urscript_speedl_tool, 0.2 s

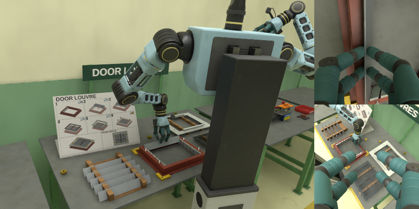R 505 69 1258, -76 65 0, 1 1 100, 30, tips 19 -23 131, 19 23 131, -19 23 131, -19 -23 131. L 85 634 1153, 16 97 -21, 54 -26 -80, 0, tips 19 7 131, 19 -8 131, -19 -8 130, -19 7 131. Base. Camera 685, 3 35 94, 100 -9 0

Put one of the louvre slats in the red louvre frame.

speedl(in_tool([0.000, 0.000, 0.000, 0.00, 0.00, 0.00]), a=5) # right
rq_move(186) # right
set_thumb([0.000, 0.000, 0.000]) # right
set_index([0.000, 0.000, 0.000]) # right
set_middle([0.000, 0.000, 0.000]) # right
set_ring([0.000, 0.000, 0.000]) # right
speedl(in_tool([0.001, 0.007, 0.005, 0.56, -0.01, 0.02]), a=5) # left
rq_move(255) # left
set_thumb([0.000, 0.006, 0.004]) # left
set_index([0.000, 0.000, 0.000]) # left
set_middle([0.000, -0.007, 0.003]) # left
set_ring([0.000, 0.000, 0.000]) # left
set_base([0.000, 0.000, 0.00])
